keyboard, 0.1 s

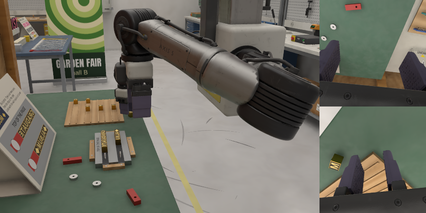R -145 486 1312, 0 100 0, -36 0 -93, 33. L -49 241 689, 0 100 0, 19 0 -98, 94. Base. Camera 551, 0 34 94, 100 0 0

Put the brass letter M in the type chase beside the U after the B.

R> d1 f1 w19 e8
